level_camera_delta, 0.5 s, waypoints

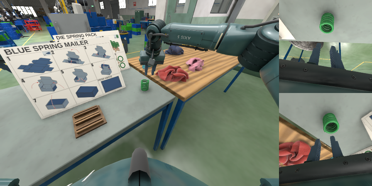R 55 249 470, -3 96 28, -100 -1 -9, 26. L -629 216 437, -18 87 46, -94 -1 -34, 26. Base. Head 0 40. Camera 361, 0 65 76, 100 0 0

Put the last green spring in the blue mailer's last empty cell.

R500502499 L487539504500499500501 B500500500
